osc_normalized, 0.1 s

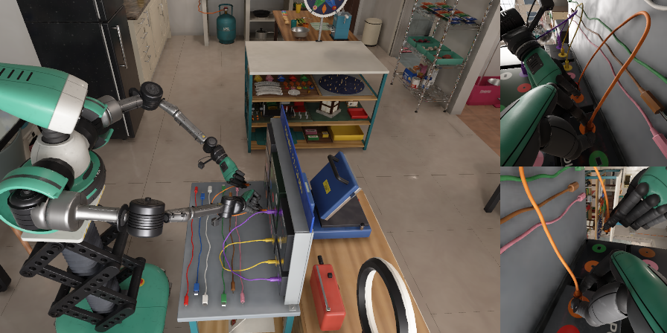R 678 72 846, 77 6 -64, -8 100 0, 2, tips 17 34 124, 16 58 126, 6 45 63, -11 42 56, -22 42 51. L 618 206 866, 77 1 -64, -1 100 -1, 2, tips 15 -34 124, 16 -58 126, 7 -45 63, -10 -43 56, -22 -42 51. Base. Camera 568 -888 1840, 5 78 -62, 100 -5 2

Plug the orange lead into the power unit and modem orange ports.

[0.006, -0.003, 0.002, 0.000, 0.000, 0.000, 1.00, -0.010, 0.005, -0.003, 0.001, -0.004, -0.007, 0.000, 0.000, 0.000, -0.002, 0.007, -0.007, 0.000, 0.000, 0.000, 0.000, 0.000, 0.000, 0.000, 0.000, 0.000, 1.00, 0.000, 0.000, 0.000, 0.000, 0.000, 0.000, 0.000, 0.000, 0.000, 0.000, 0.000, 0.000, 0.000, 0.000, 0.000, 0.000, 0.000, 0.000]
